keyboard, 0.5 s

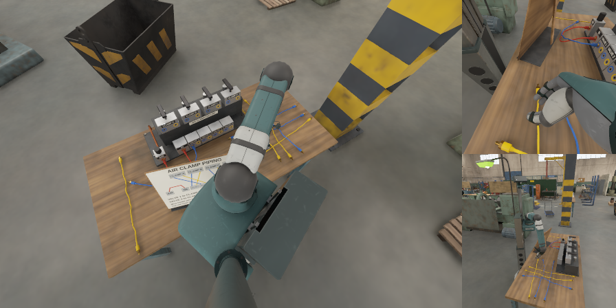R 195 887 484, 42 81 -40, -90 34 -27, 29, tips 15 25 125, 21 69 126, 4 69 125. Base. Head -51 63. Camera 1811, 0 89 45, 100 0 0

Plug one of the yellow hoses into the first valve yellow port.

> d79 f7 s1 i8 q25 j24 x1
